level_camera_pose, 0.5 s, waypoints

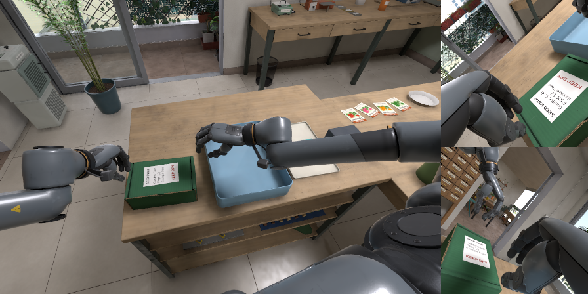R -44 481 406, -55 83 11, -81 -56 16, 23, tips 17 27 124, 25 67 125, 6 67 124, -14 67 121. L -285 492 334, 5 100 5, -3 5 -100, 14, tips 17 -32 124, 25 -62 125, 6 -62 125, -14 -62 121. Base. Head -21 49. Camera 1437, 0 75 66, 100 0 0
R489620352445583511419444516023t500500500i500500500m500500500r500500500 L429623333505600505497505400014t500500500i500500500m500500500r500500500 B500500500 E500500

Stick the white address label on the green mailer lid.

R489620351445583511419444516024t501500500i500499499m500499500 L418620329505600504497505400030t500508500i501492500m500492500r499492500 E501500
